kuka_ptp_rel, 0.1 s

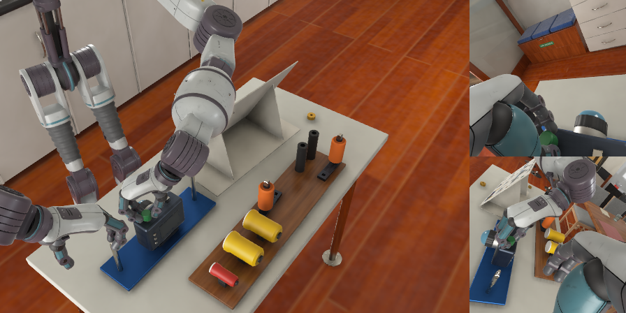R joints 68 42 -49 70 95 -83 -66, 764 -287 262, 0 0 -100, 10 99 0, 77, tips 22 9 153, 34 107 155, 9 106 155. L joints 75 14 -78 67 102 -77 -80, 662 -108 147, 1 0 -100, 58 81 0, 16, tips 23 -40 152, 34 -75 154, 9 -76 154. Torso joints 557. Base. Camera 1388 -404 1080, -56 45 -70, 63 78 0

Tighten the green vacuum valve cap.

R: PTP_REL {A1 0.02, A2 0.03, A3 0.00, A4 0.15, A5 -0.02, A6 0.01, A7 0.11}
R: GRIP(77.2)
L: PTP_REL {A1 0.74, A2 -2.34, A3 -0.69, A4 -3.13, A5 -0.35, A6 -4.90, A7 -7.75}
L: GRIP(0.2)
